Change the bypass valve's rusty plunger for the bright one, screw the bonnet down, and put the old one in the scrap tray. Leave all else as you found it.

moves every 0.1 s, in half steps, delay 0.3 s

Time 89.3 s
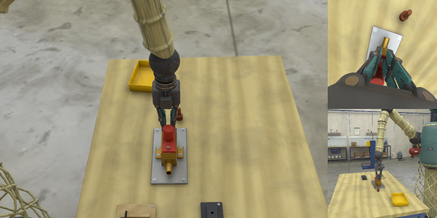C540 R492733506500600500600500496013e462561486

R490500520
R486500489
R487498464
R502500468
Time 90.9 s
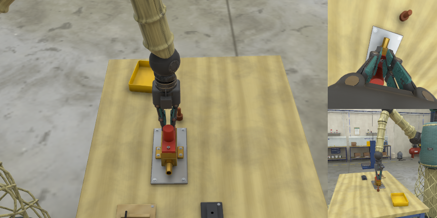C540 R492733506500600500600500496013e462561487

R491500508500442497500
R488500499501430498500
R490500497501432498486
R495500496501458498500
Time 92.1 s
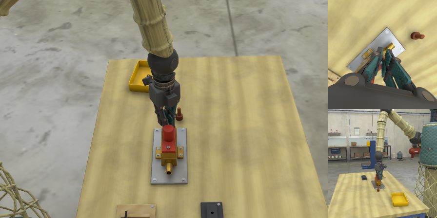C540 R490733508500600500589500545008e464562482

R512500501498576499500
R512500501500572497500
R510500500500554497500
R497500500500474500500
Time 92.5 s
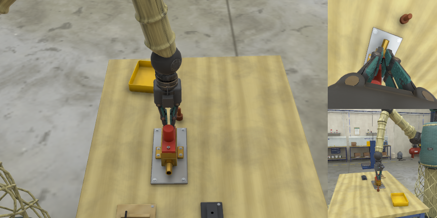C540 R493733508499600500600501493008e462562487

hold
R497500500
hold
hold
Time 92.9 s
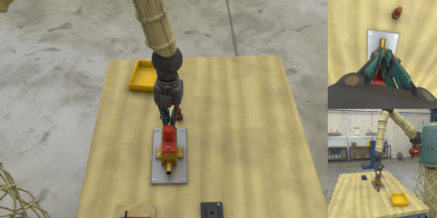C540 R493733508500600500599500484008e461562490

R506500499500542500500
R511500499500578500510
R510500500500558500508
hold
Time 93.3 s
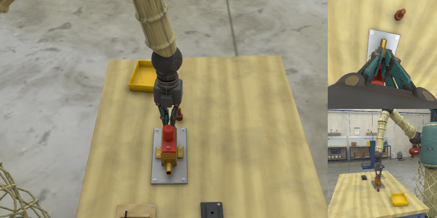C540 R493733508499600500598500481008e461562489

hold
R498498499501502498500
R498486499
R499472504500498500529
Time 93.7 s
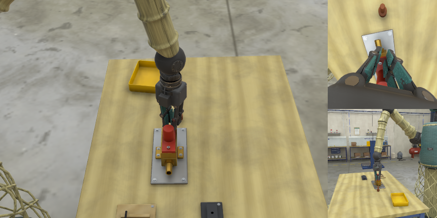C540 R495733508499600500587501450016e461562492

R505464527500492500500
R511464554500484500500
R516476576498478499500
R517496585497474500500
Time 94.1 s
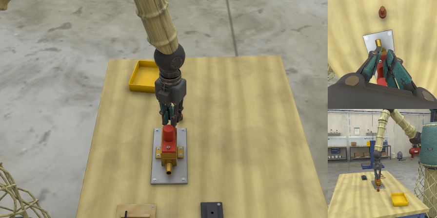C540 R495729509499600501587501451019e459560491

R517512588500470500500
R518520583502468501500
R514528567502470501500
R509534550501474498500
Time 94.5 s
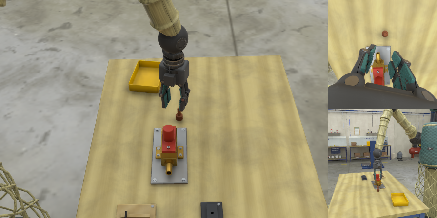C540 R499726526500600499594500467045e456559498

R505532529501476498500
R502524514501480498500
R500514503503490500500
R498510499
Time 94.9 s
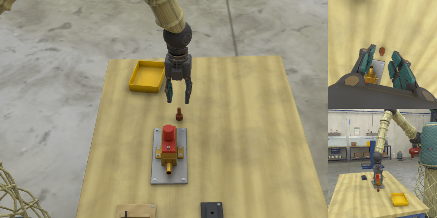C540 R501731538499600499599501486045e459567505

R498504499500500500500
hold
hold
R500506497500500500483
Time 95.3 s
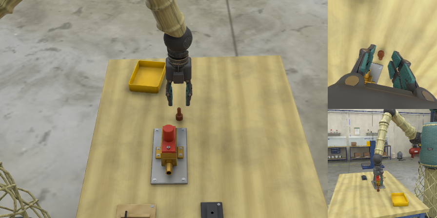C540 R502736540499600500600501495045e461571505

R499516494
R498526496
R498532499
R499528502
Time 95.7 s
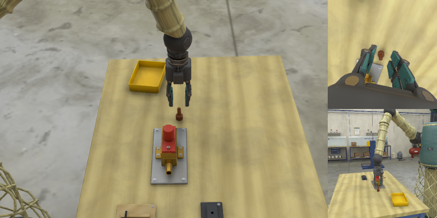C540 R502737540499600500600501495031e461571505

R499518502
R498506499
R498502499
hold
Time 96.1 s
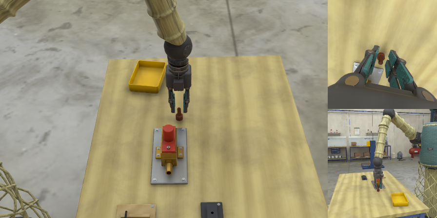C540 R502743540499600500600501495028e464576507

R500500500500500500472
hold
hold
hold
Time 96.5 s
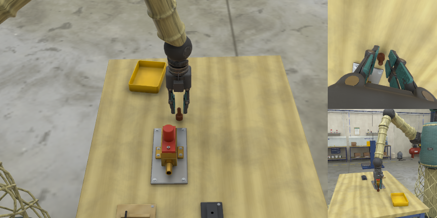C540 R502743539499600500600501495028e464577507

hold
hold
R499488502
R498472503
R490450520
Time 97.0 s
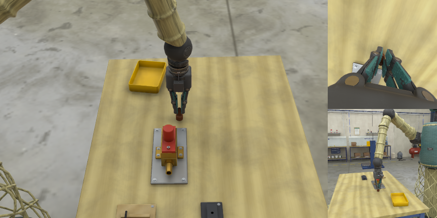C540 R502743539499600500600501495011e464577507

R479432539
R469436562
R461450579
R459464587
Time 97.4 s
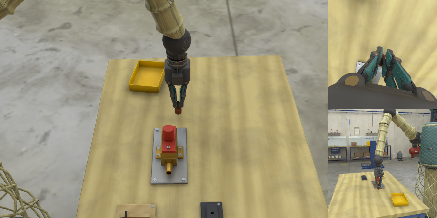C540 R500736542499600500600501495011e461572506

R457472591
R455478592
R454484591e456500559
R453490595
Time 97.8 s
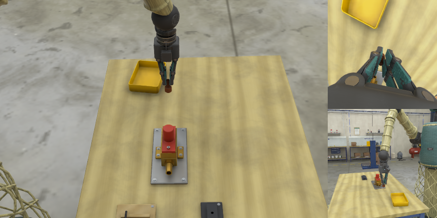C540 R492726560500600500600500495011e452565514

R454498594
R455508592
R457516583
R468526564
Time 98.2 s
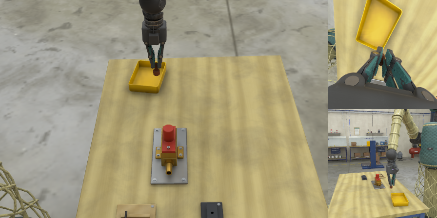C540 R482723580499600500600501495011e442565527

R479532539
R492526517
R500512503
R500504497
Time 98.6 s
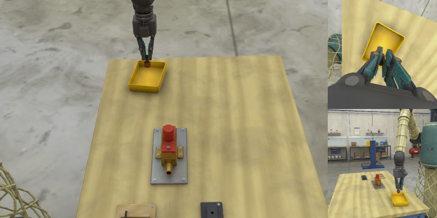C540 R474727597499600500600501496011e435571539

R498500499
hold
hold
hold
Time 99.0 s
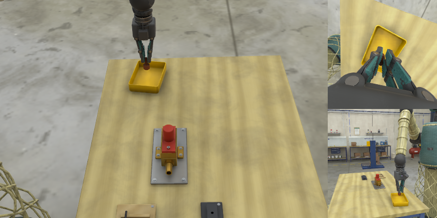C540 R473730598499600500600501495011e435574542

hold
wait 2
R501500498
hold
hold
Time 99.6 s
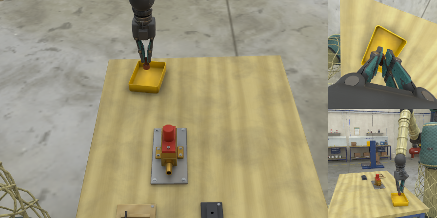C540 R473730598499600500600501495011e435574542

hold
R497516500
R497536500
R497548500
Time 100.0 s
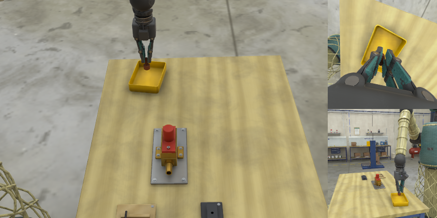C540 R474730598499600500600501495011e435574541

R500548500
R500536500
R497522500
R497510500
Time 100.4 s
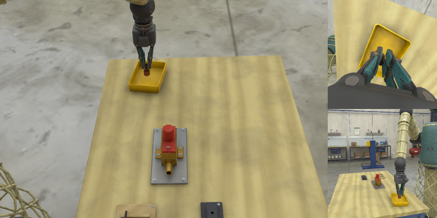C540 R473738598499600500600501496011e437579544

hold
hold
R500500500
hold
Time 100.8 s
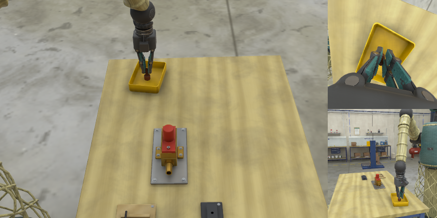C540 R473742598500600500600500495011e438583545

hold
hold
R500500500500500500517
hold
hold
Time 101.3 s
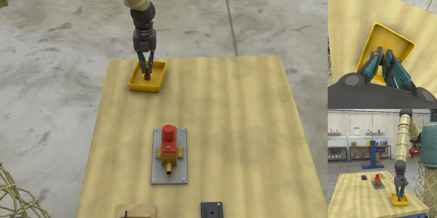C540 R473742598500600500600500495011e438583545

hold
R497494500
R497484500
R500470500
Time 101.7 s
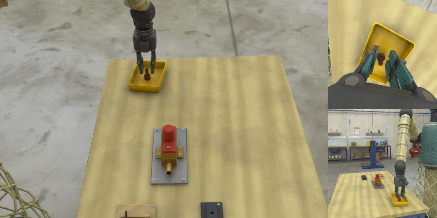C540 R473742598500600500600500495028e438583545

R501454498
R495440493500500500540
R486430482500500500540
R475426467500500500540
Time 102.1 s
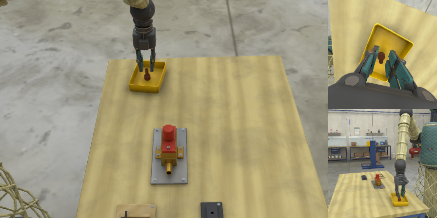C540 R473739598500600500600500495028e437581544

R465430454500500500540
R461438449499500502539
R462444452
R469452462
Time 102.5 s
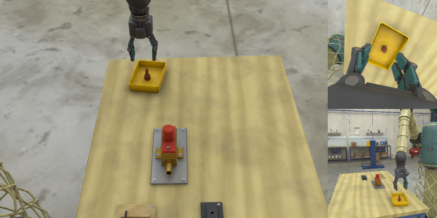C540 R470724594500600501600500495073e433567538

R481462475
R490476487
R497490495
hold
